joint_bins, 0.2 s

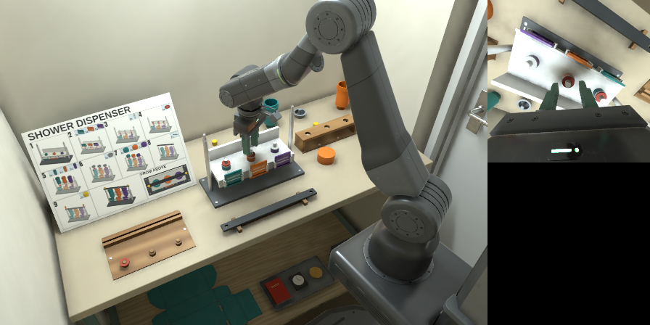R joints -20 39 86 0 55 -6, 549 113 133, 0 0 -100, -44 90 0, 38. Torso joints 511. Base. Camera -230 614 907, 63 -39 -67, -54 -84 -3

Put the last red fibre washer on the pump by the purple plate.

123 121 127 128 136 133 95 128 128 128 128
